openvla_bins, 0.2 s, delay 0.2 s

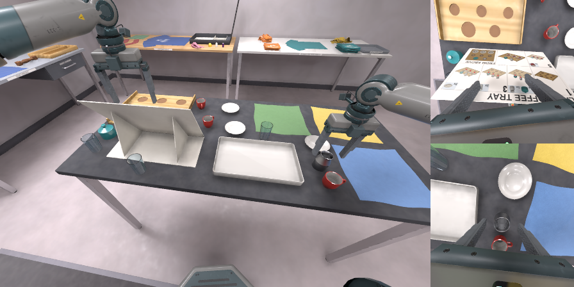R 443 36 617, 1 71 71, 99 10 -12, 90. L -299 -163 592, 1 70 71, 100 -4 3, 128. Base. Camera 554, -1 -71 -71

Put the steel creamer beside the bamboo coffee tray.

128 139 139 128 128 128 179 128 128 128 128 128 128 255 128 128 128
